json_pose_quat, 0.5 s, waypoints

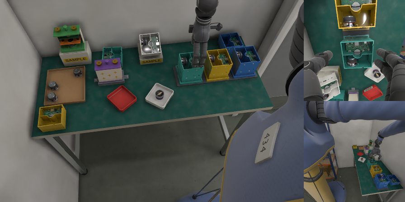R 312 -658 161, 2 0 -100, -29 96 -1, 112, tips 0 -68 176, 15 66 178, -15 66 178. Base. Camera 286 126 980, 15 -50 -85, -96 -27 -1
{"arm": {"position": [0.312, -0.658, 0.161], "rotation": [0.009, -0.147, 0.989, -0.003], "gripper": 0.112, "thumb": [0.000, -0.068, 0.176], "index": [0.015, 0.066, 0.178], "middle": [-0.015, 0.066, 0.178]}, "base": [0.000, 0.000, 0.000]}

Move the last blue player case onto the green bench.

{"arm": {"position": [0.238, -0.759, 0.183], "rotation": [0.026, 0.162, 0.986, -0.031], "gripper": 0.113}}
